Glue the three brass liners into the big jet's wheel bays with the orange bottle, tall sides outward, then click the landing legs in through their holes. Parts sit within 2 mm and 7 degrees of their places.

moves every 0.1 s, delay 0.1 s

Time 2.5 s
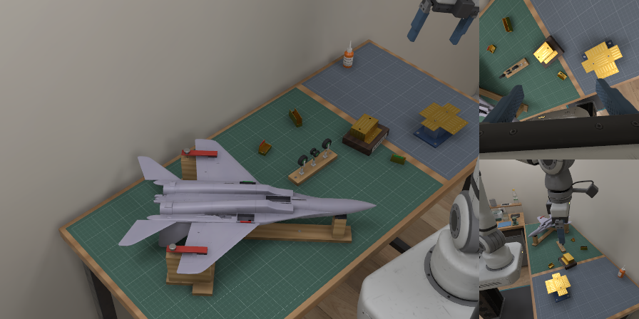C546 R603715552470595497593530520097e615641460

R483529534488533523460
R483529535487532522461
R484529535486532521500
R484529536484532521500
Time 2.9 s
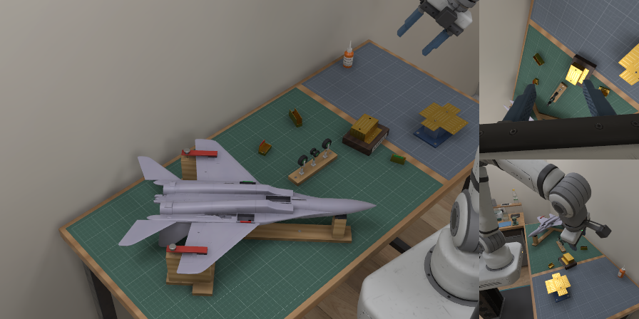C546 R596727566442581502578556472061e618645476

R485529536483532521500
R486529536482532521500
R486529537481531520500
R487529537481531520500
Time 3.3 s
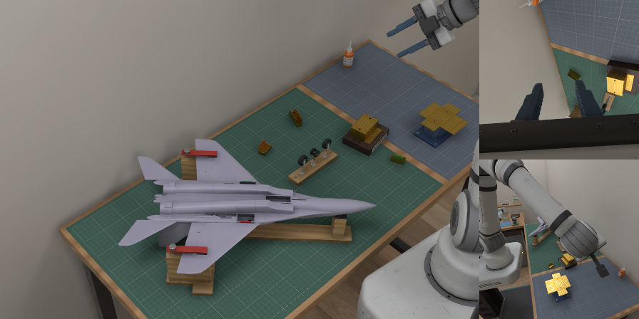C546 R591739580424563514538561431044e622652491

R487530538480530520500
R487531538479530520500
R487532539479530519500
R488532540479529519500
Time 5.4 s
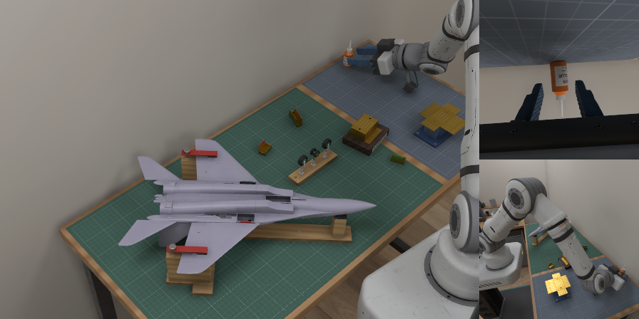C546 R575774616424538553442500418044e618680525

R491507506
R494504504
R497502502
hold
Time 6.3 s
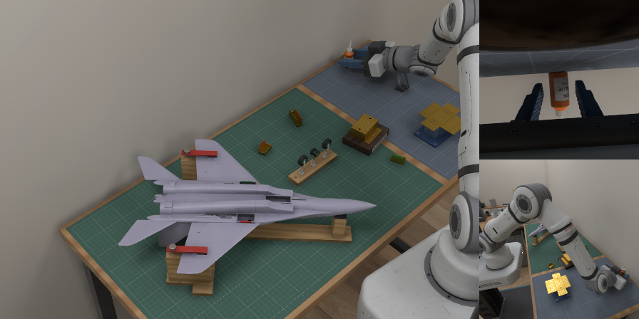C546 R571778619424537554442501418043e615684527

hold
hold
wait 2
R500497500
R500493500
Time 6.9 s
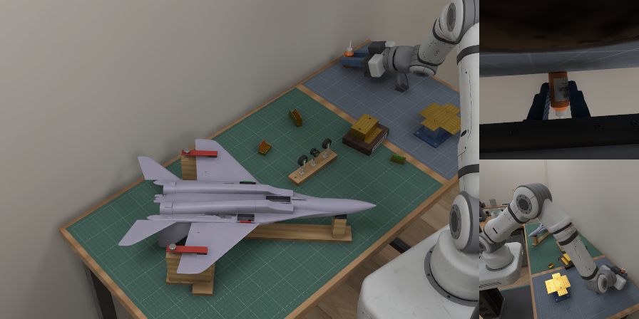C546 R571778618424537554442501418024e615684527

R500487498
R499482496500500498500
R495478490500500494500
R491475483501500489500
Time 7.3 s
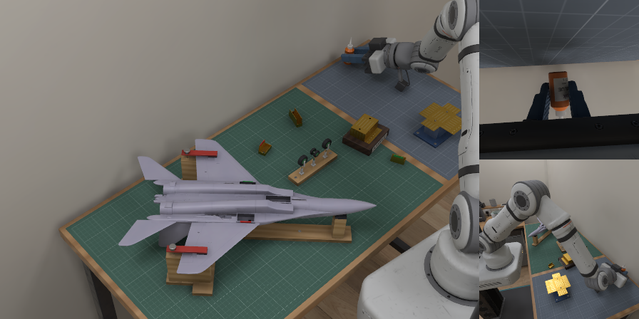C546 R571773618425538554442501418024e615680525

R486474472502499483500
R483474463503499478500
R481477452505497472500
R481480443507496468500
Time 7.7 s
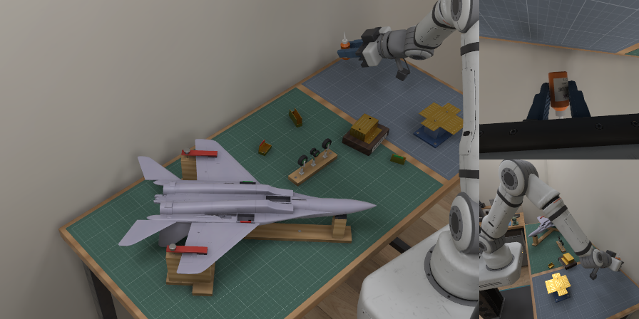C546 R566763608434552554445515418024e610666511

R481482437509493465500
R482484434510491464500
R483485437511490465500
R483485441512489467500
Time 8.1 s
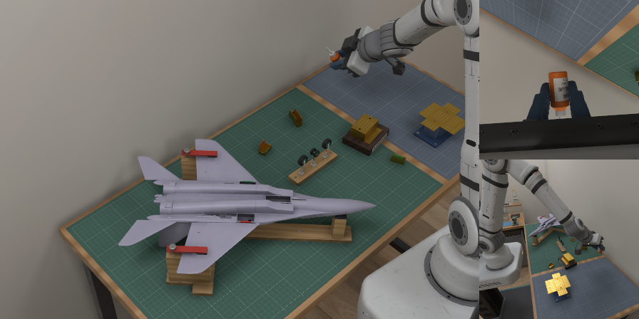C546 R558756584458571557466546418024e602650485

R482484441512487468500
R482483439514485466500
R481482436515484465500
R480480438517483466500
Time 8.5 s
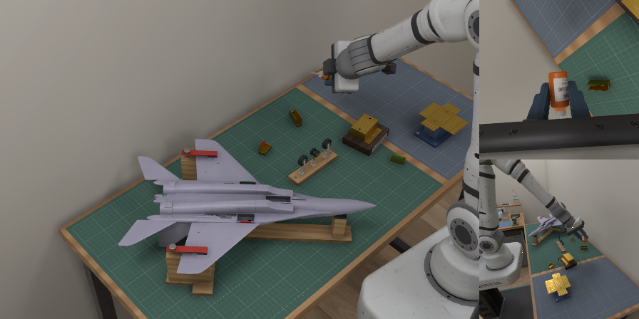C546 R551748560482574565507567426024e601643464

R479479439518482466500
R479478440519481466500
R478477440521482467500
R477476441522482468500
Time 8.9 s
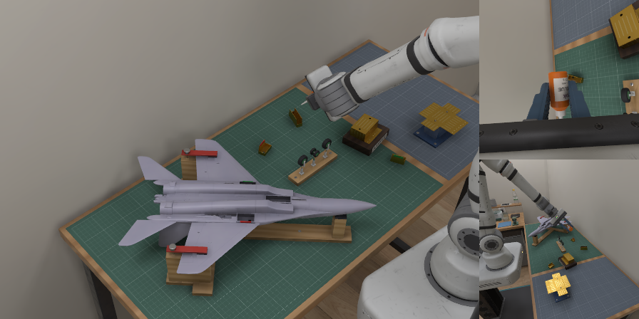C546 R543740535497561580555567451024e603641452

R475475441524483468500
R474473441527485469500
R474472441529487471500
R473472441530489473500
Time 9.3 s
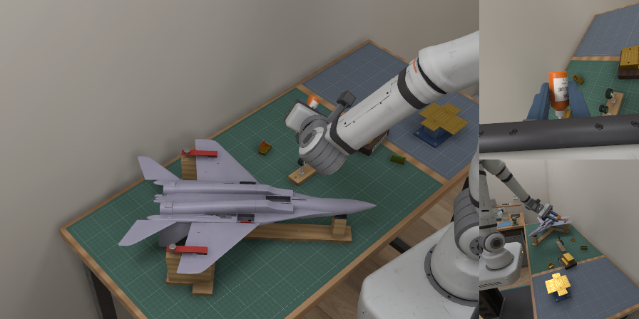C546 R534729511498532595588545487024e598642447

R475478443529492477500
R478486446528495482500
R482497453524497486500
R485507462519499490500
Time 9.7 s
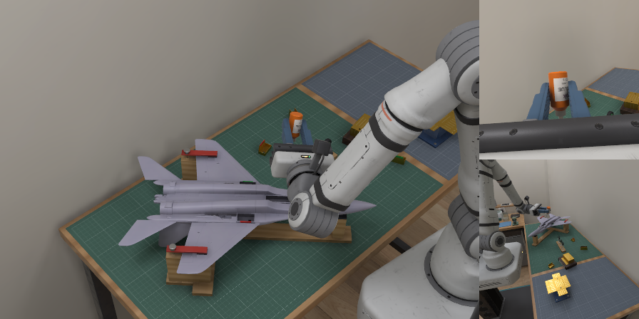C546 R525720488491495599599514510024e582646439

R489517474513500494500
R493523484508500496500
R497524493504500498500
R500523498
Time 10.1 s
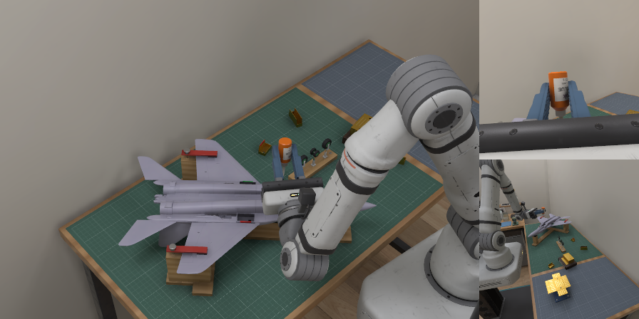C546 R520725476488476596599501512024e565654431

R500519500
R501514500
R501508500
hold
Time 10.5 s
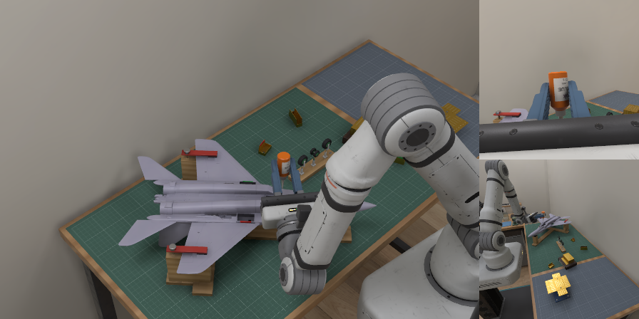C546 R520732475488474596599500512024e558659428

hold
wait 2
R500501500
R500503500
R500505499
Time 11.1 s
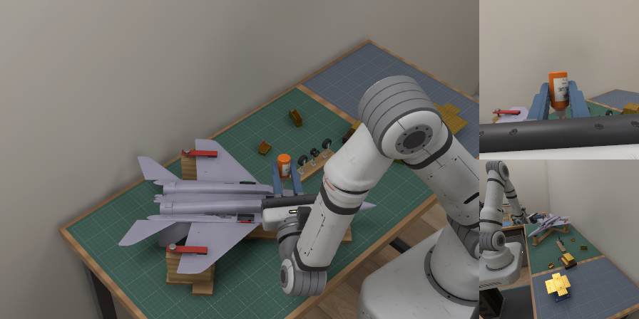C546 R521733475488475596599500512024e557660428

R500505499
R501505499
R501506500
R501506499
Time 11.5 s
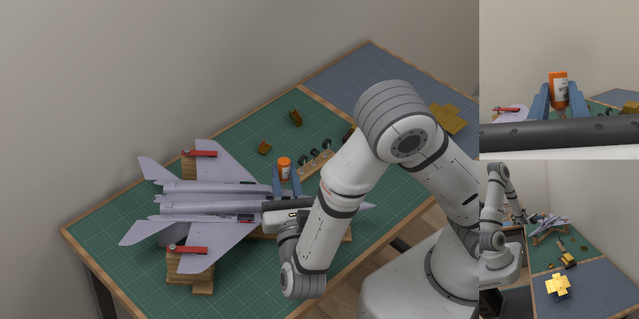C546 R521735475488475596599500512024e555661427

R500506499
R500506499
R500506500
R500506500
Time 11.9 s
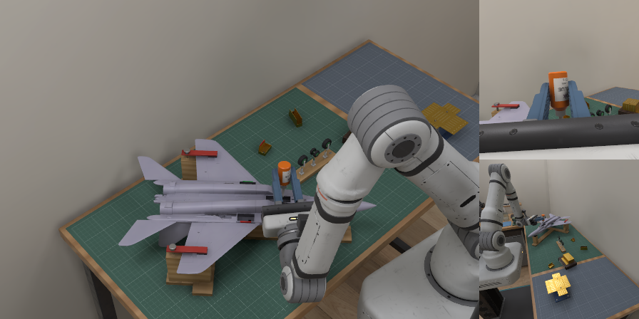C546 R521738475488475596599500512024e553663427

R500506500
R500506500
R500505500
R501504500
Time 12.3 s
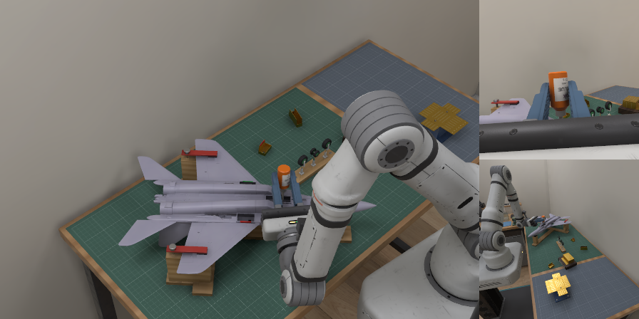C546 R521740475488475596599500512024e551665426

R500503500
R500502500
hold
hold
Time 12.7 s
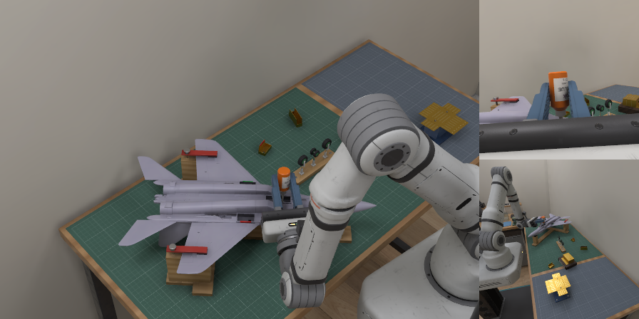C546 R521742475488475596599500512024e550666426

R500497501
R500494500
R500489500
R499484499500499500500
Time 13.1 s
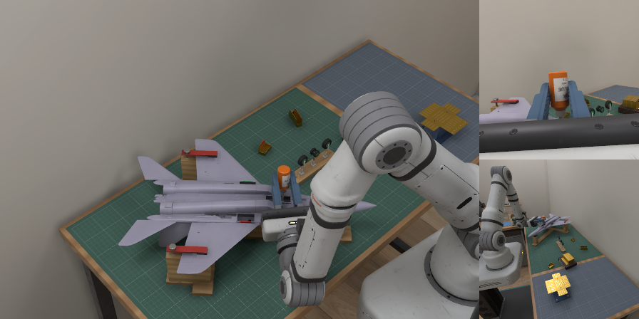C546 R521740475488475596599500512024e550665426

R495480499500496499500
R490479497500493497500
R483479494500488494500
R475481491501483491500
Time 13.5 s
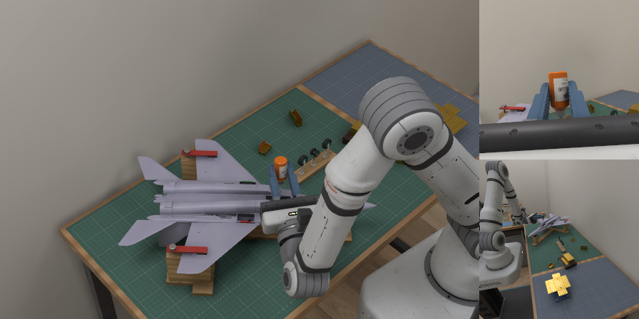C546 R518733474481475595598497519024e557660428

R468485487502478489500
R463492483504476487500
R464502479505476487500
R467511478505477487500
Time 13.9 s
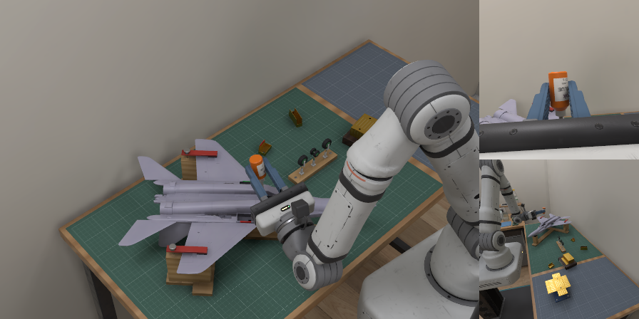C546 R505728469451478584587482546024e566654430

R474518480504481489500
R481520485504486492500
R488520491502491495500
R493518496
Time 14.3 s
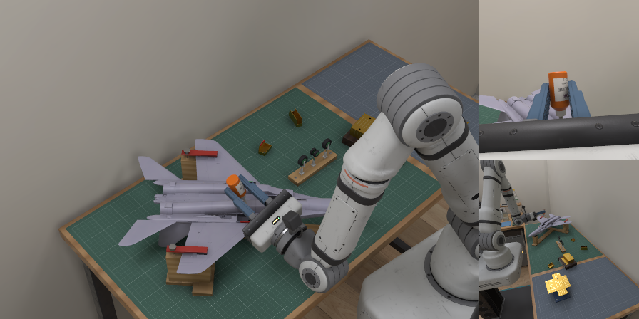C546 R495734462430482569570468563024e563655430

R498514499500498499500
R499510500
R500505500
hold
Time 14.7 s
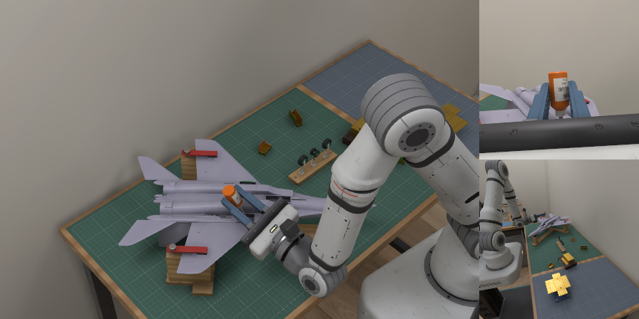C546 R494740461428482567568467565024e558659429

hold
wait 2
R500501500
R500502500
R499503500
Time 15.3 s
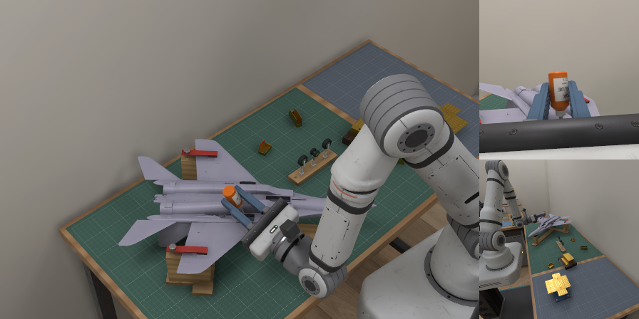C546 R494740461428483567568467565024e558659428

R499504500
R500505500
R500505500
R500505500
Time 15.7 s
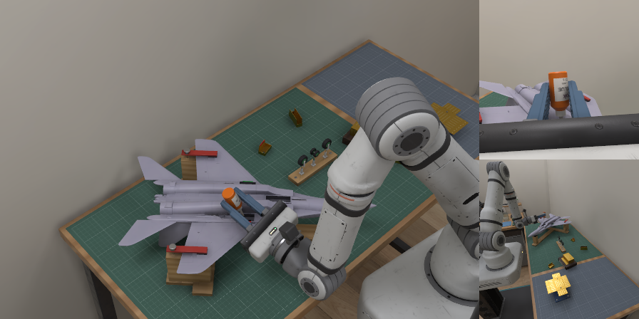C546 R494742461428483567568467565024e556661428

R500505500
R500505500
R500505500
R500504500
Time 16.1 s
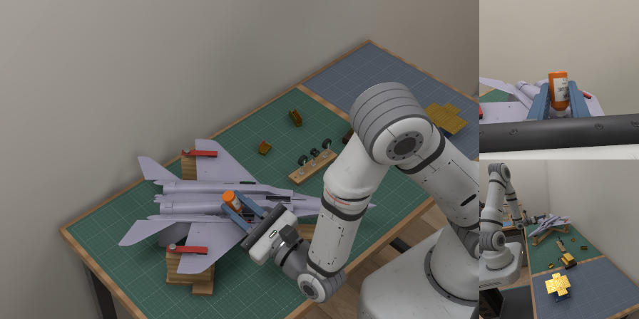C546 R494744461428483567568467565024e554662427

R500503500
hold
hold
hold
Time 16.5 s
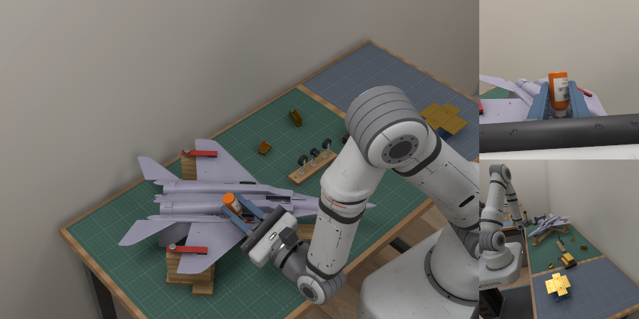C546 R494745461428482567568467565024e553663427

R500497500
R500494500
R500487500
R500481500
R499472500
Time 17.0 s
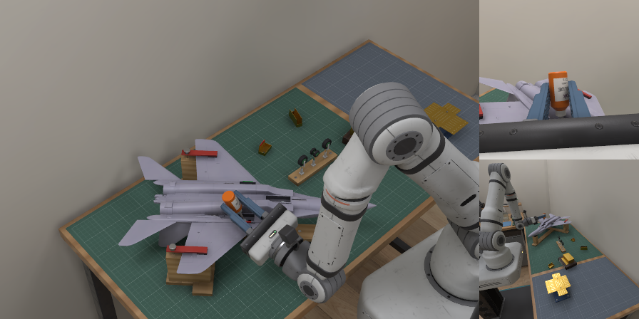C546 R494743461428483567568467565024e555662428

R499464500500501500500
R498454501500500501500
R497449502500499501500
R494449505500495504500
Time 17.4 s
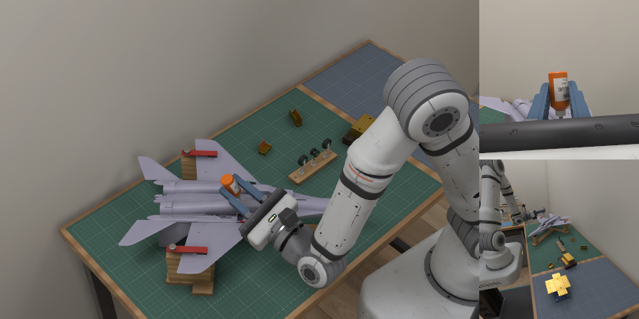C546 R493729461428482567569467565024e568652431

R490452508499491506500
R486460512499487509500
R483467516498483511500
R480480518496478512500
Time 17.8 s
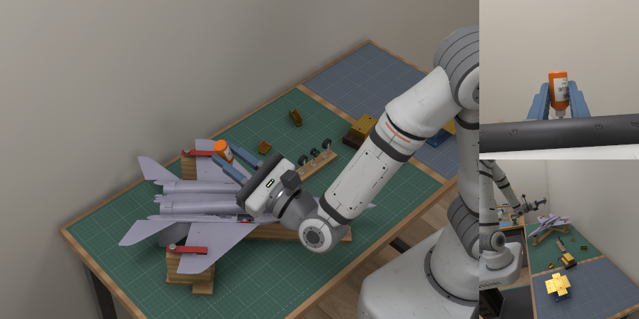C546 R489710464423477559563473572024e585645439

R480491520493474512500
R484500520490470510500
R488505519487467506500
R496507517485465502500
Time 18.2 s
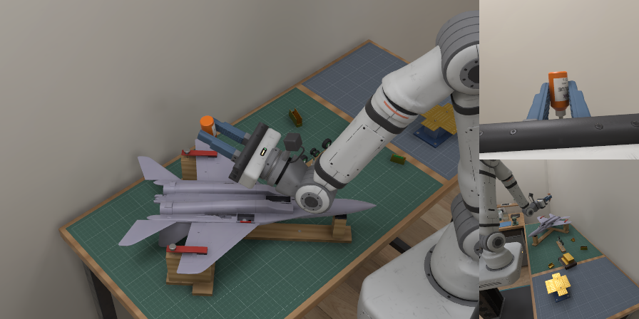C546 R482705472411468533538489592024e584645448

R502507515485465499500
R509509512485466495500
R514510511486467491500
R520515510488470488500
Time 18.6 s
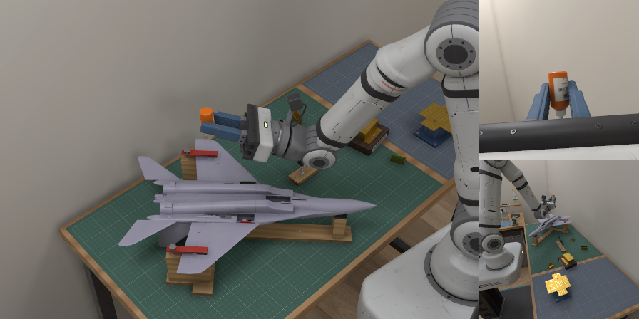C546 R482708479404471495492509599024e584646460

R522521510490474486500
R521527508493480486500
R518530506495485488500
R513534503497490492500
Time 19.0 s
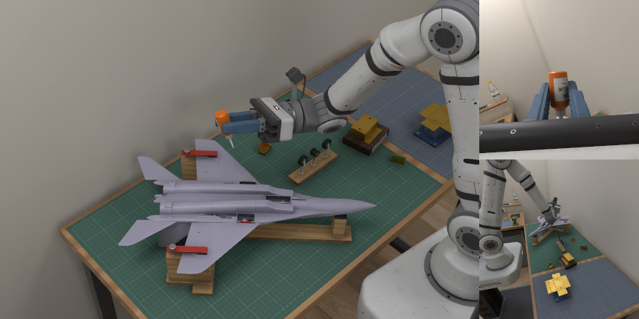C546 R490715483408484464461528588024e585648470

R507537502499494495500
R503537500500497497500
R502533500
R501528499
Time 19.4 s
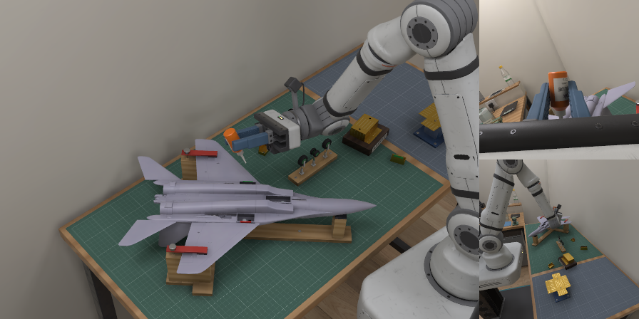C546 R494729484411491455455534583024e579653479

R500523499
R500517499
R500511500
R500505500
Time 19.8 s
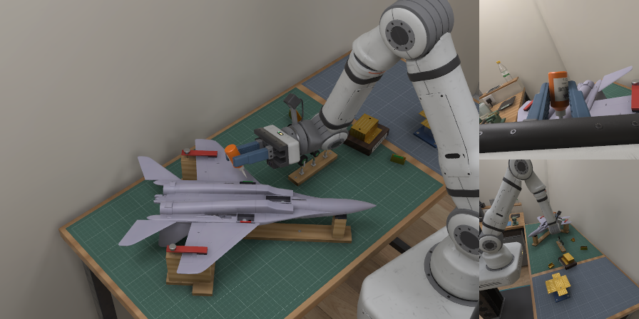C546 R494739484411491455455534583024e573658485

hold
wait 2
R500500500
R500501499
R499502499
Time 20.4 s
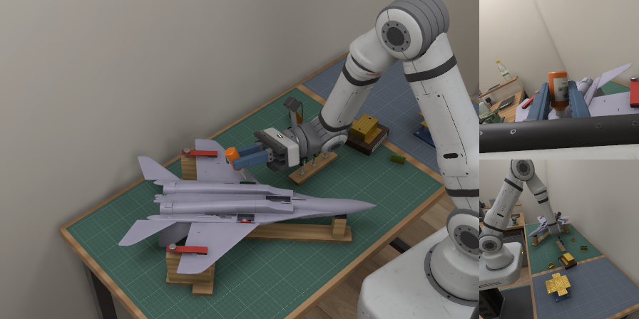C546 R494741484411491455455534583024e572659486

R499503499
R499504499
R500505500
R500505500
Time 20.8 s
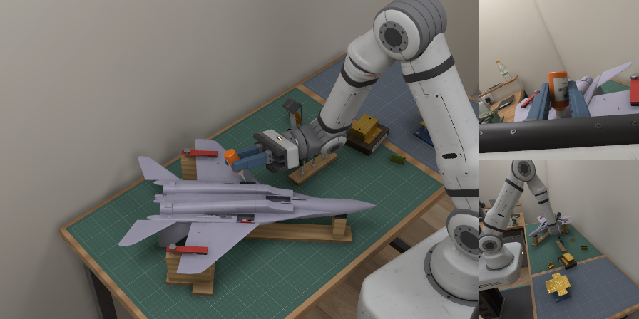C546 R494742483411491455455534583024e571660486

R500505500
R500505500
R500505500
R500504500
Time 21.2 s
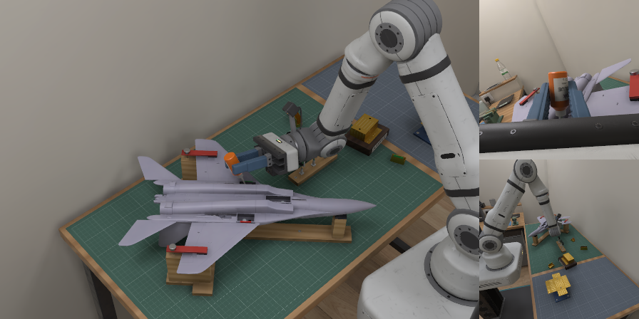C546 R494744483411492455455534583024e570662488

R500503500
hold
R500501500
hold
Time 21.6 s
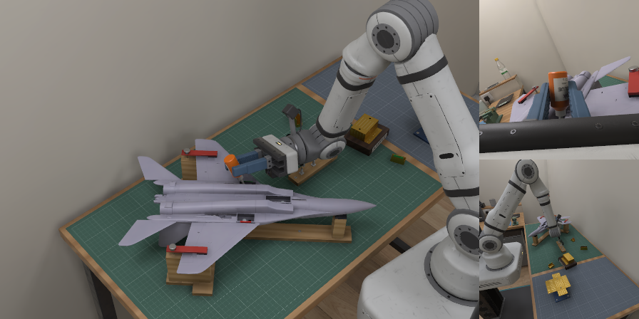C546 R493746483411491455455534583024e569662488

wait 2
R501497500
R501493500
R500487501
R500483503500501500500
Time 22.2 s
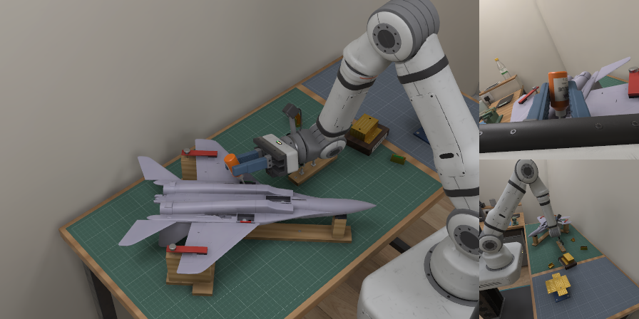C546 R494745483411492455455534583024e569662488

R500481509500505498500
R501481517500511496500
R503482527499517494500
R504485538498523492500
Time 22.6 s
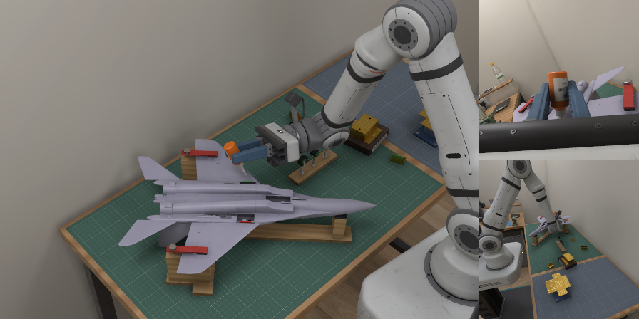C546 R494738487408494461462535586024e576656483

R508492552497530490500
R513499563496535489500
R521506571492539487500
R526511576489541487500
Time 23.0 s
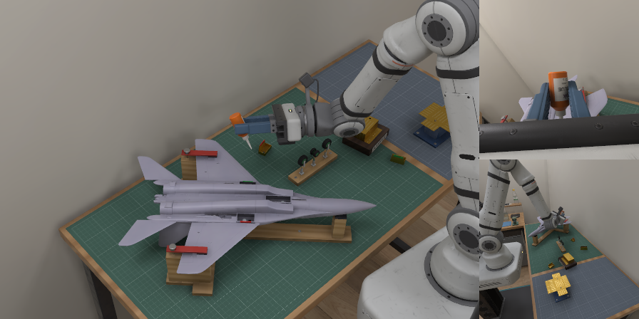C546 R497734506400505498501541591024e586649475

R532513577486542488500
R535514576483541490500
R538514571479540493500
R539514567476539496500
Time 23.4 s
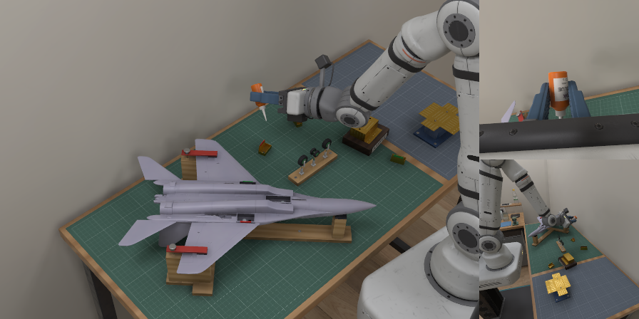C546 R509739536416525548554552567024e592646470

R539515561474538500500
R539515557472537503500
R538515551471535507500
R536514547470533511500
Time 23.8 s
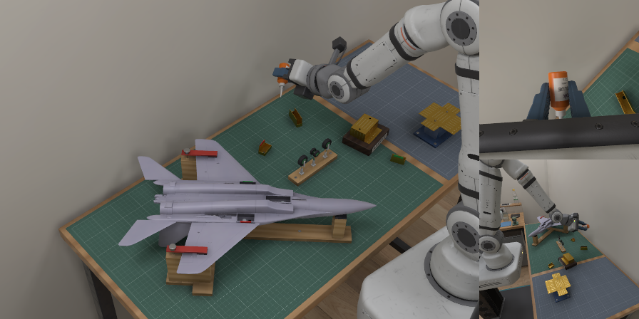C546 R524744561448548570575565511024e594646471

R534514544470531515500
R531513540472528517500
R522510528480519513500
R512505515489510509500
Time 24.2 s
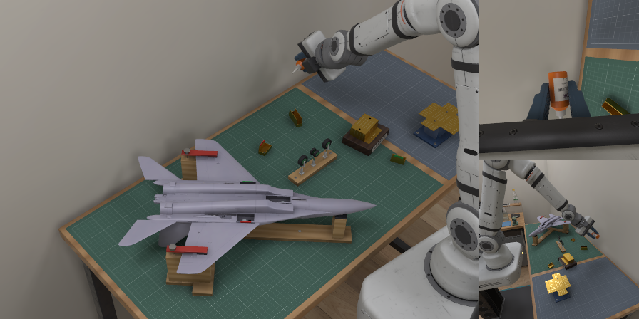C546 R538750579466568564554570454024e594649480

R505502507494505506500
R505502506496504506500
R506502507496504505500
R506502507496504505500
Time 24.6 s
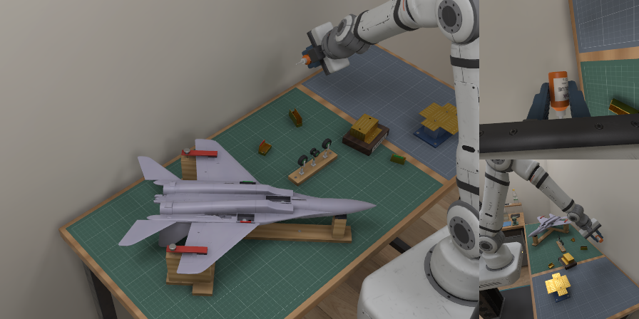C546 R542751584466573559541568439024e595650484

R506502506495505505500
R505502506495505505500
R505502507495505505500
R505501507495504505500
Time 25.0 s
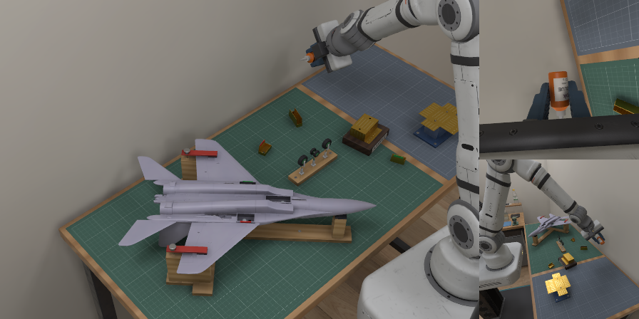C546 R544753586464574557532567432024e596651486

R508503510493506508500
R515504520486512517500
R522506530480518526500
R526506536478520532500
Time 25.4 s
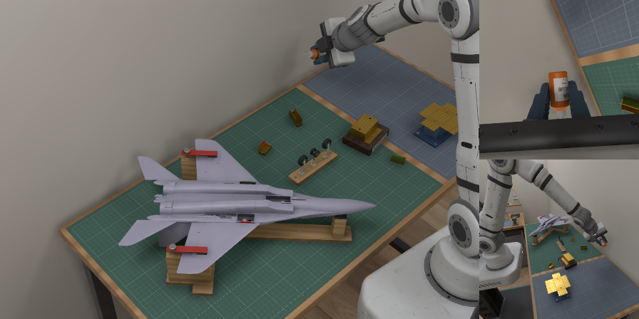C546 R547754591460576552516561423024e597653491

R526505535480519535500
R526503535483518536500
R527503534486517535500
R526506532489514532500
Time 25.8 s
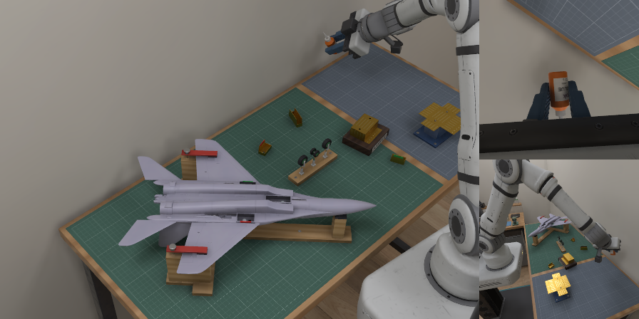C546 R558756605439565545470533411024e605661505

R525511528493512528500
R521518522496510522500
R516523516498508516500
R510528509499505510500
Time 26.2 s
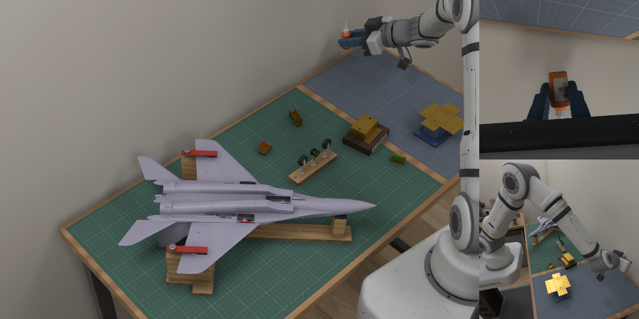C546 R568761616425543550447506416024e613672518

R506530505500502505500
R502528501500501502500
R501524500
R500518499
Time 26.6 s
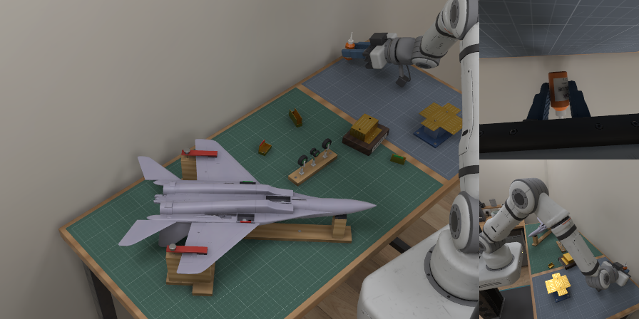C546 R571772619424537554442500418024e616681525

R500512500
R500506500
R499503499
hold
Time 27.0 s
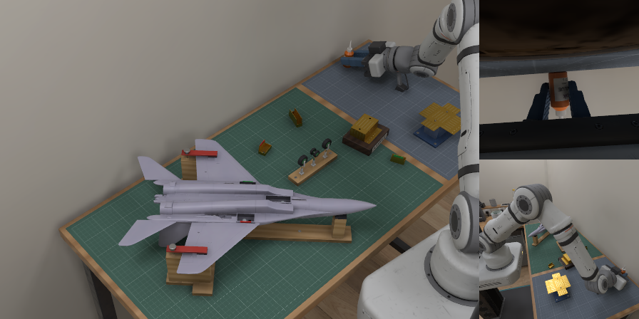C546 R571778619424536554442500418024e616684528

hold
R500500500500500500500
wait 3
R500500500500500500516
hold
hold
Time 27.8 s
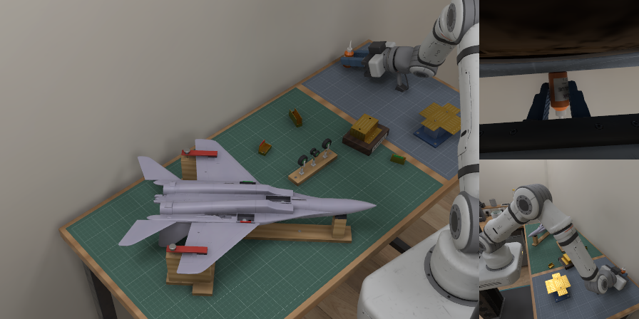C546 R571778619424536554442500418025e616684528

hold
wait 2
R501499498
R503498497
R507493495
